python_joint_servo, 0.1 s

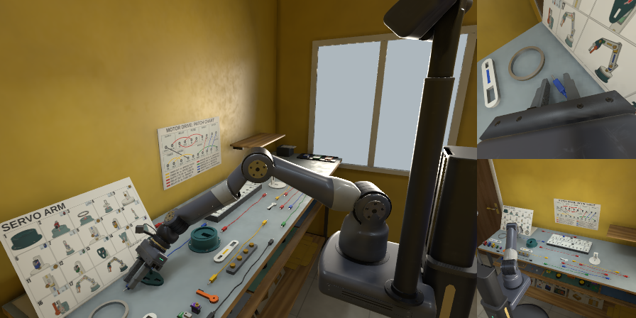R joints -27 74 47 67 37 88, 667 443 22, 25 75 -61, 94 -33 -1, 30. Torso joints 525. Base. Camera 10 879 606, 49 -83 -27, -87 -50 -3
arm.servo_j([-0.464, 1.293, 0.820, 1.171, 0.649, 1.529])
arm.gripper.move(0.030)
torso.move(0.525)
base.move(0.000, 0.000, 0.000)

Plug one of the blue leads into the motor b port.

arm.servo_j([-0.469, 1.318, 0.792, 1.175, 0.648, 1.527])
